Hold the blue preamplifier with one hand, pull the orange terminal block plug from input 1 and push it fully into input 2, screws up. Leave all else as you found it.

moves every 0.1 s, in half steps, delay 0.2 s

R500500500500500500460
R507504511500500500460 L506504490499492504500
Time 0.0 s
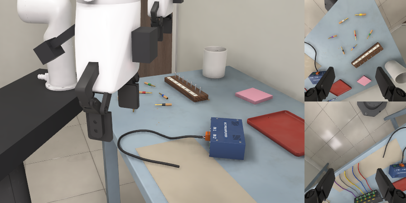C525 R486554349500600500532500595089e381478333 L507554474500600500532500595089e436474553

R517508527499498498460 L514510476494480510500
R530514546499496496460 L527518454490466517500
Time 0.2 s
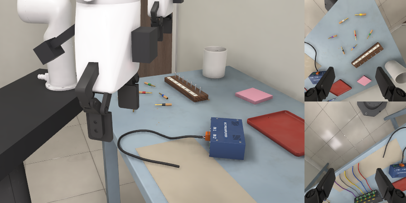C525 R486554350500600500532500595075e381478333 L507554474499600500530501595089e437473552

R540518558499496496467 L537522443486456524500e522482399
R546520567499496496500 L545518433484450525500e545498420
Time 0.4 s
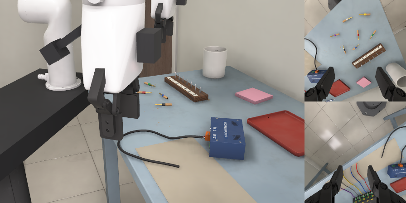C525 R489556355502600500530500595031e384478334 L510556469492600495516506599089e438472545

R547522570498496494500 L550516429484446525500e579522471
R548520572498496494500 L550520431484444525500
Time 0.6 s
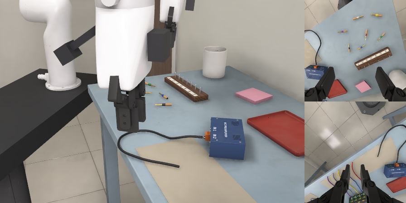C525 R493558360502600500529500596024e389479335 L513557463486599490503510599089e441471535

R548522572498496494500 L547528428484444527500
R547522569498496494500 L544528429484446525500
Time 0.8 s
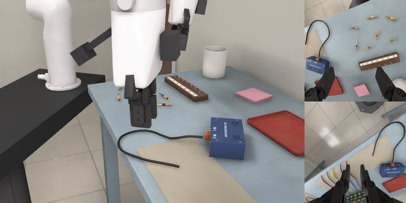C525 R499560369504600499527500596024e395480337 L520560455479596480478515596089e452475536

R547522570498496494500 L545526426482446525500
R547522570498494494500 L546526430482446527500
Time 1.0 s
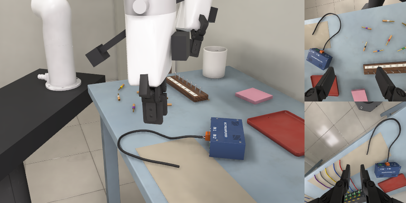C525 R503563376506600499526500597024e400482338 L524562448475592471460518590089e460479536

R547524569498494494500 L545524433482446527500e551540491
R547526569498494494500 L538524439484446525500
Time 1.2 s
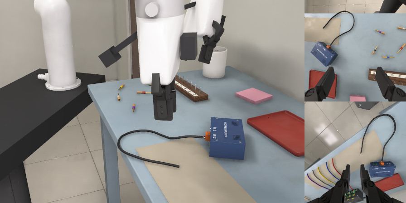C525 R507564381506600498525500597024e406485340 L527564443473589463447518583089e467484536

R547530569498496492500 L535522443484446525500
R546536567498496492500 L536532441484446525500
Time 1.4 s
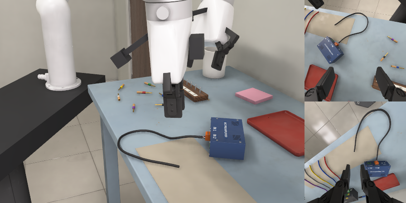C525 R511567388508600498523500597024e412487343 L531566437473585454432517571089e471487535

R543542561 L540544432484446525500
R540550552501496496500 L537556428484450525500
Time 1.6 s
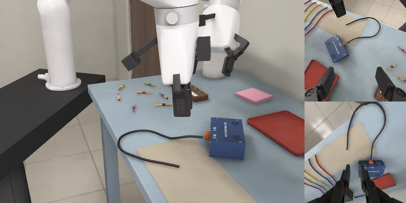C525 R515570395510599497522500598024e417490346 L535568432475580445419513557089e474491534

R536552544499496496500 L530562439485452522500e536544480
R526546535 L522554457488460518500e525532485
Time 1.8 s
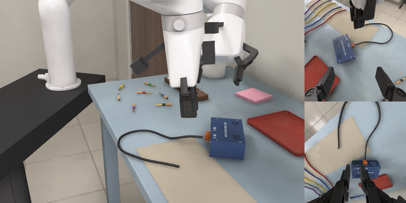C525 R520575400511599498521500598024e422494349 L538573424478575437409508542089e479496532

R519534526499498496500 L511540464491468513500
R512522513 L507528480494480510500
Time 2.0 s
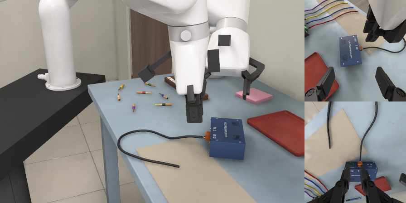C525 R522580404512599497519500598024e426498351 L541579420482571432404503528089e481499531

R506510507 L502514491
L501504498498496501500
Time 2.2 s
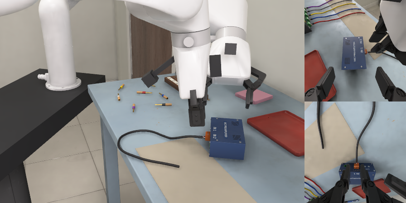C525 R524582405513599497519501598024e427500352 L542582418485569429402500521089e483501530

hold
hold
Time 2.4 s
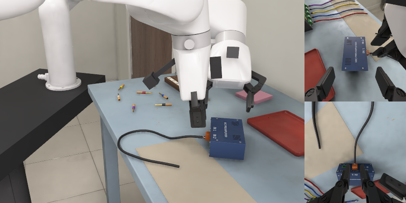C525 R524583406513599497519500598024e427500352 L542582417486568428402500519089e483502530

R502508499 L498506494
R506516498499500498500 L496514486
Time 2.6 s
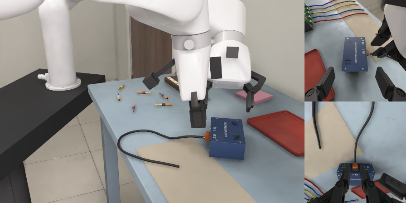C525 R524583406513599497519500598024e427500352 L542582417486568428402500519089e483502530

R507528496 L494526479
R507532496501502498500 L497532480
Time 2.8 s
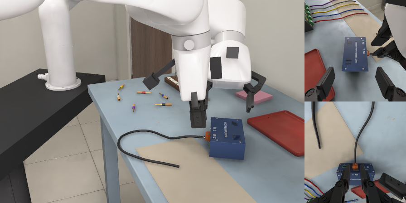C525 R525585405514599497519501598024e428500352 L541584415486568428402500519089e484502529

R506534500 L498534486
R504532501500500500500 L499532488
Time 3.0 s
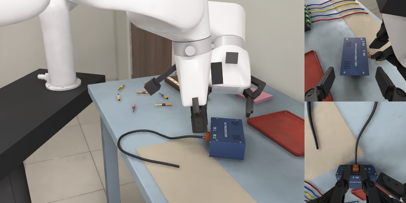C525 R525587405514599497519500598024e429501352 L541586414486568428402500519089e485504528

R504524501 L499526490
R504516499 L500520494
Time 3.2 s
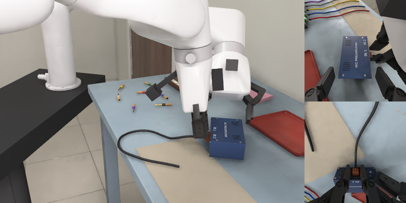C525 R525590405514599497520500598024e430503352 L541590413486568428402500519089e486506527

R501510498
hold
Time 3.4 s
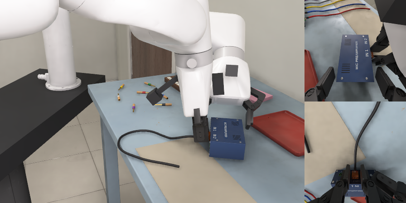C525 R526592405514599497519500598024e430504353 L541592412486568428402500519089e487508526

L500500500
hold
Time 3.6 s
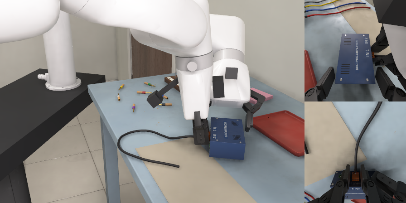C525 R526593405514599497519500598024e430504353 L541592412486568428402500519089e487508526

hold
R500500500500500500476 L500500500500500500460
L500500500500500500460
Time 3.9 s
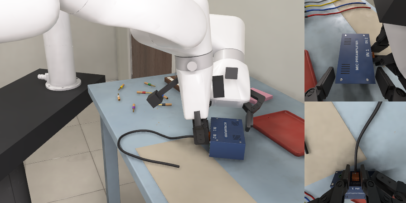C525 R526592405514599497519500598024e430504352 L541592412486568428402500519089e487508526

L500500500500500500460
L500500500500500500460
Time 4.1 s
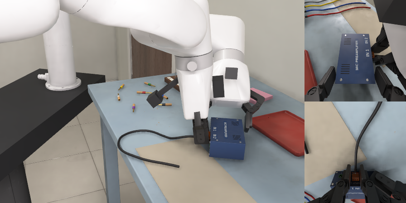C525 R526592405514599497519500598014e430504353 L541592412486568428402500519070e487508526

L500500500499500498490
L500500500500500500490
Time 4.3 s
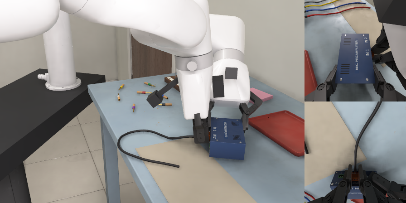C525 R526592405514599497519500598014e430504353 L541592412486568428402500519070e487508526

L500500500500500500490
hold
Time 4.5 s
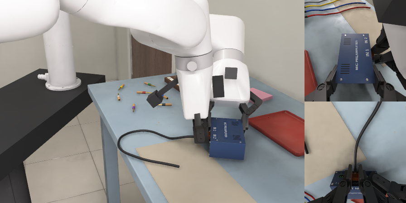C525 R526592405514599497519500598014e430504352 L541592412486568428402500519069e487508526

hold
hold
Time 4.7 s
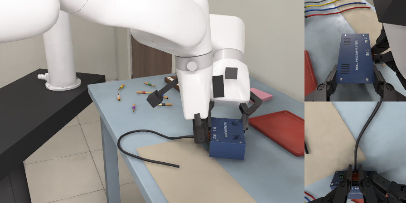C525 R526592405514599497519500598014e430504352 L541592412486568428402500519069e487508526

hold
R496500501
R492500502501502502500
R486500504
R481502505501502504500e498500492
R477502506502502506500
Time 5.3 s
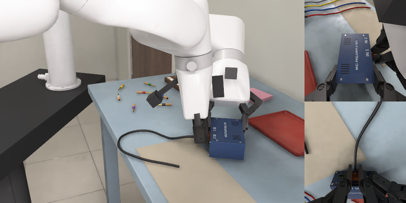C525 R526592405514599497520500598014e430504352 L541592412486568428402500519069e487508526

R475502507
R473502507500502506500
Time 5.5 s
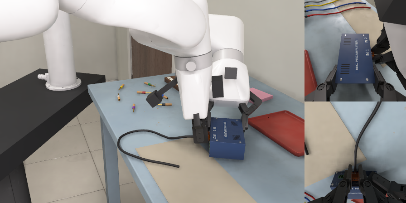C525 R525592405514599498521499598014e430504351 L541592412486568428402500519069e487507526

R481502505
R490498501
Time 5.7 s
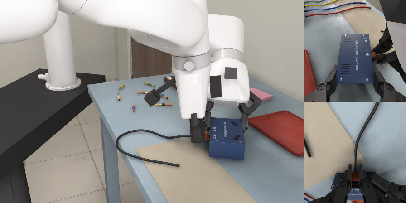C525 R522593406512599498521500598014e429503351 L541592412486568428402500519069e487508526

R490500503
hold
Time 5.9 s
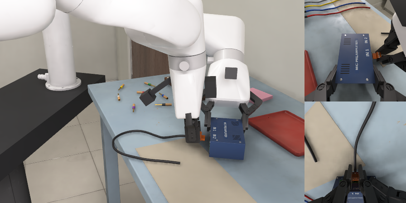C525 R521593406511599498522500598014e429503351 L541592412486568428402500520069e487508526

hold
hold
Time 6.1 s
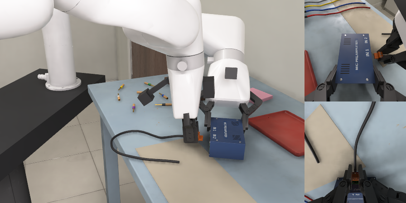C525 R520593407511599498522500598014e429502351 L541592412486568428402500520069e487508526

R500500492
R500500484499500498500
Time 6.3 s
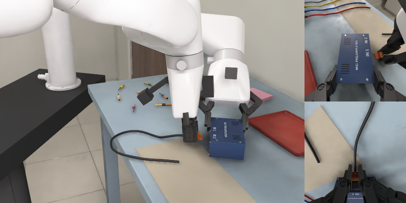C525 R520593406511599498522500598014e429502351 L541592412486568428402500519069e487508526

R499500473499498496500
R501500471
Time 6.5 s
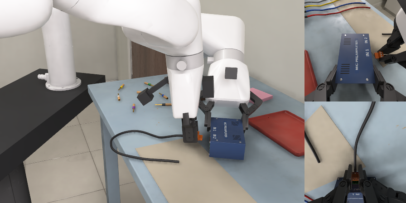C525 R520593405511599497522500598014e428502350 L541592412486568428402500519069e487508526

R501500471499496496500
R503498472
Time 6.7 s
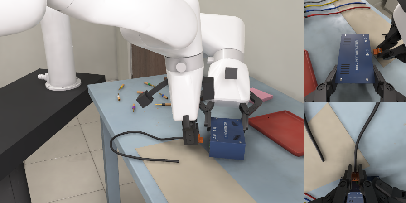C525 R520593402513599497521500598014e427501349 L541592412486568428402500519069e487508526

R501500481499498498500
R507498488
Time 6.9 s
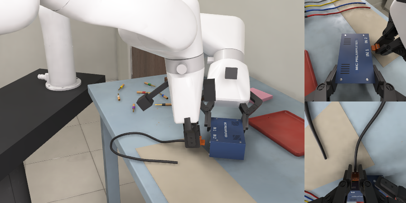C525 R520593399514599497520500598014e426500347 L541592412486568428402500519069e487508526

R505500495
L500500500
